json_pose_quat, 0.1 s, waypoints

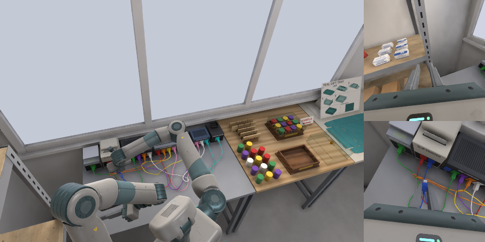R 674 -142 100, 34 -8 -94, -24 -97 0, 17. L 380 119 384, 58 68 -44, 74 -67 -6, 30. Base. Camera -119 228 1348, 45 -54 -71, -75 -66 3
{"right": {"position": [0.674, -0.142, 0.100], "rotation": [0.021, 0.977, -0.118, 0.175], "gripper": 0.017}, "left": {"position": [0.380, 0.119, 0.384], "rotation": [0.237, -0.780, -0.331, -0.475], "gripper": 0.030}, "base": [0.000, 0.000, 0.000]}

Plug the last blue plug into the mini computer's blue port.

{"right": {"position": [0.686, -0.202, 0.087], "rotation": [0.041, 0.959, -0.220, 0.174], "gripper": 0.000}, "left": {"position": [0.381, 0.120, 0.383], "rotation": [0.235, -0.782, -0.330, -0.475]}}
